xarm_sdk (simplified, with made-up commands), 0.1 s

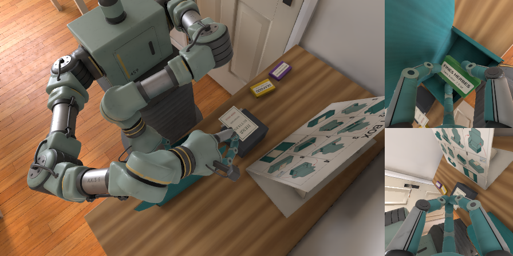R 572 -29 283, 8 83 -55, -6 -55 -83, 0, tips 0 -7 146, 6 5 147, -7 5 146. L 451 -186 116, 50 -3 -87, -50 -83 -25, 49, tips 0 36 147, 22 -13 144, -31 -18 146. Base. Camera 695 -210 804, -36 23 -90, 65 75 -7
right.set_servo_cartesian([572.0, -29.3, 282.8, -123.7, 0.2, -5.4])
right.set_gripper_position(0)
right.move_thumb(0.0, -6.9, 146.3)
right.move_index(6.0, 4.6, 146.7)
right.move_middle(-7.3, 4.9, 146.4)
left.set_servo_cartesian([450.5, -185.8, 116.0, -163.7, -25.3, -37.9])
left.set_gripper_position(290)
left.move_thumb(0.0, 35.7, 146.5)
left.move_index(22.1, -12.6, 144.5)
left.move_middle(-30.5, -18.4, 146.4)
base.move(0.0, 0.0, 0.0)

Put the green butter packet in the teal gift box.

right.set_servo_cartesian([572.0, -29.0, 282.8, -123.7, 0.2, -5.4])
right.move_thumb(0.0, -3.3, 144.8)
right.move_index(1.7, 2.3, 144.2)
right.move_middle(-3.5, 3.0, 144.7)
left.set_servo_cartesian([452.0, -194.3, 114.1, -163.9, -25.6, -39.0])
left.set_gripper_position(195)
left.move_thumb(0.0, 26.7, 144.5)
left.move_index(20.2, -11.7, 143.3)
left.move_middle(-22.0, -7.5, 143.4)
